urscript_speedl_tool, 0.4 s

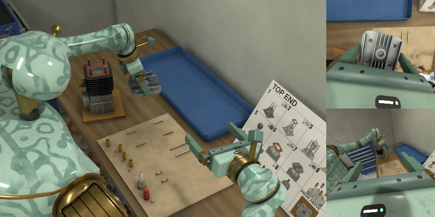R 111 720 770, -44 7 90, 90 9 43, 110. L -71 898 1217, 34 94 9, 27 0 -96, 105. Base. Camera 1109, 0 64 77, 100 1 0

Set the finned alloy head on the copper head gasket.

speedl(in_tool([0.000, 0.000, 0.000, 0.00, 0.00, 0.00]), a=5) # right
rq_move(0) # right
speedl(in_tool([-0.110, -0.175, -0.122, 0.00, 0.00, 0.06]), a=5) # left
rq_move(35) # left
set_base([0.000, 0.000, 0.000])
